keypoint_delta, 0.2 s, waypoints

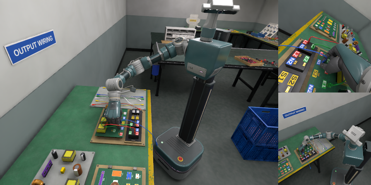R -76 580 566, 17 98 -8, -11 -6 -99, 0, tips 16 37 124, 17 55 125, 6 45 63, -10 43 56, -22 42 51. Base. Camera 1425, 3 54 84, 100 -5 0

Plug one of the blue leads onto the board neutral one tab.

R499507500501500503501500503t503533484i506470483m500500500r500500500l500500500 B500500500
